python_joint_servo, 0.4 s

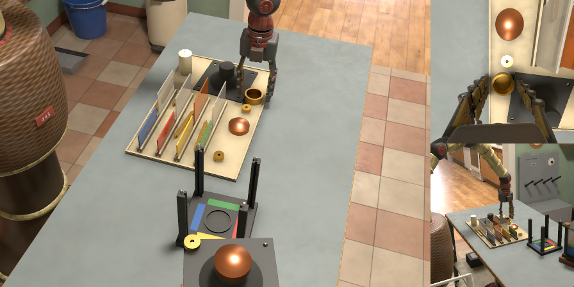R joints -33 48 23 69 1 39 107, 615 378 45, 1 1 -100, -96 -26 -1, 65. Torso joints 325. Base. Camera 977 -569 881, -31 62 -72, 88 47 2
arm.servo_j([-0.570, 0.832, 0.409, 1.210, 0.010, 0.672, 1.867])
arm.gripper.move(0.065)
torso.move(0.325)
base.move(0.000, 0.000, 0.000)

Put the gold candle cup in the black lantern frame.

arm.servo_j([-0.570, 0.849, 0.414, 1.201, 0.010, 0.656, 1.866])
